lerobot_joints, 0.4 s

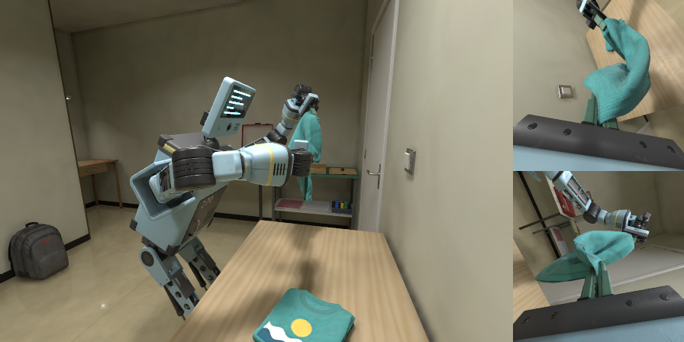R joints 145 40 -111 95 26 48 -2, 505 -22 1227, -13 99 2, 9 -1 100, 3. L joints 141 42 -54 73 112 -98 -89, 535 232 1347, 36 -65 -67, -53 45 -72, 5. Torso joints 390. Base. Camera 630 -933 1346, -31 93 -20, 95 31 -2
{"right_j1.pos": 145.3, "right_j2.pos": 40.3, "right_j3.pos": -111.2, "right_j4.pos": 95.1, "right_j5.pos": 25.8, "right_j6.pos": 47.6, "right_j7.pos": -2.0, "right_grip.pos": 2, "left_j1.pos": 140.7, "left_j2.pos": 42.3, "left_j3.pos": -53.8, "left_j4.pos": 73.1, "left_j5.pos": 111.5, "left_j6.pos": -97.5, "left_j7.pos": -89.0, "left_grip.pos": 5, "t1.pos": 390.3, "forward.pos": 0.0, "left.pos": 0.0, "turn_left.pos": 0.0}

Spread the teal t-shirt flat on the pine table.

{"right_j1.pos": 149.2, "right_j2.pos": 39.2, "right_j3.pos": -110.1, "right_j4.pos": 90.1, "right_j5.pos": 18.7, "right_j6.pos": 51.5, "right_j7.pos": -7.0, "right_grip.pos": 0, "left_j1.pos": 136.9, "left_j2.pos": 47.6, "left_j3.pos": -54.5, "left_j4.pos": 78.6, "left_j5.pos": 113.7, "left_j6.pos": -93.5, "left_j7.pos": -85.9, "left_grip.pos": 0, "t1.pos": 389.1, "forward.pos": -0.1, "left.pos": -0.1, "turn_left.pos": 0.0}
